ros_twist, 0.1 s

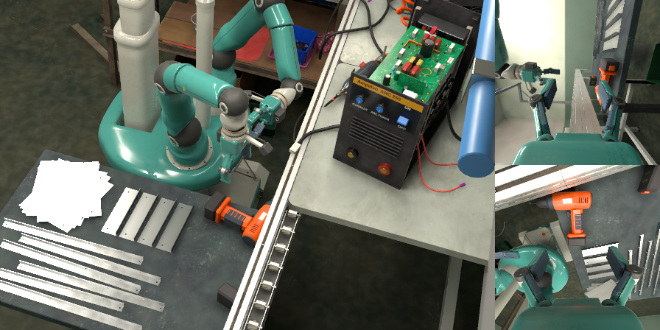R 299 -471 916, 8 -2 -100, -25 -97 0, 96. L 278 -242 834, -33 -94 0, 0 0 -100, 72. Camera 581 -1707 2342, -13 66 -74, 96 27 6

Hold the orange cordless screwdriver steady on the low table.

right_twist: {linear: {x: -0.004, y: 0.000, z: -0.085}, angular: {x: 0.00, y: 0.00, z: 0.00}}
right_gripper: {position: 0.096}
left_twist: {linear: {x: -0.002, y: -0.002, z: -0.091}, angular: {x: 0.00, y: 0.00, z: 0.00}}
left_gripper: {position: 0.072}
